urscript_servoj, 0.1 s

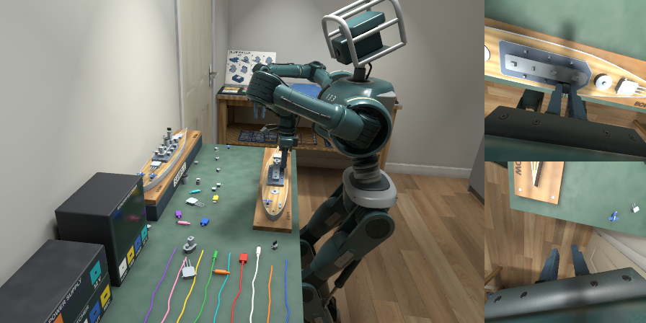R joints 111 80 -105 114 96 -94 -80, 378 -380 148, -1 0 -100, 91 41 -1, 25. L joints 112 7 -112 126 -82 63 113, 257 -6 78, 1 0 -100, 0 -100 0, 14. Torso joints 388. Base. Camera 298 1252 655, 9 -90 -42, -99 -11 3
servoj([1.9329, 1.3895, -1.8276, 1.9892, 1.6736, -1.6477, -1.3988]) # right
rq_move(198) # right
servoj([1.9544, 0.1254, -1.9494, 2.1981, -1.4354, 1.0933, 1.9676]) # left
rq_move(223) # left
set_torso([0.388])
set_base([0.000, 0.000, 0.0000])

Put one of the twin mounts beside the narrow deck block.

servoj([1.9447, 0.1205, -1.9602, 2.1963, -1.4508, 1.0867, 1.9655]) # left
rq_move(234) # left
set_base([0.000, 0.000, 0.0001])
